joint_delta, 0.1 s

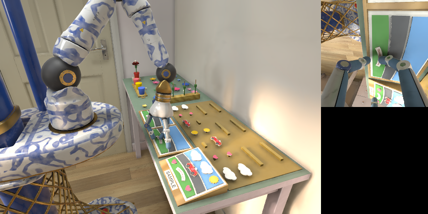R joints -27 37 -32 130 20 30 9, 353 -44 26, -20 -14 -97, 87 -49 -10, 84, tips 0 -19 146, 16 10 147, -97 56 127. Torso joints 527. Base. Camera 191 -660 470, 25 86 -44, 96 -29 -3

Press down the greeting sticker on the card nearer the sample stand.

R497517496496524497480501i500500500m500500500 B500500500
